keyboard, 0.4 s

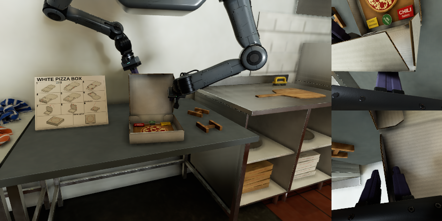R 53 301 1145, -12 55 83, -99 0 -14, 26. L -155 201 1167, 37 93 5, -89 34 30, 0. Base. Camera 461, 1 31 95, 100 -2 0

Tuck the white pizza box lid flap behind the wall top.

R> d1 r3 s6
